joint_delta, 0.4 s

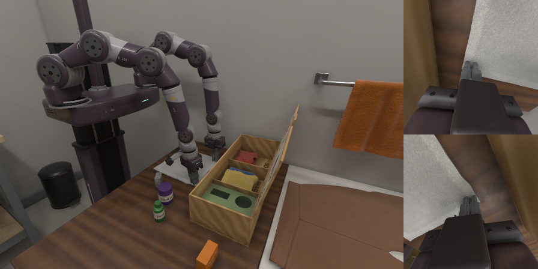R joints -31 64 30 72 1 8 -38, 428 31 18, 10 6 -99, 93 -37 7, 6. L joints 7 56 40 77 -2 4 -94, 427 237 17, 6 1 -100, -100 -2 -6, 5. Torso joints 844. Base. Camera 793 -530 532, -46 79 -41, 87 50 -1

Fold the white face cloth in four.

R505508492490502509500502 L501508493488499509504502 B500500500
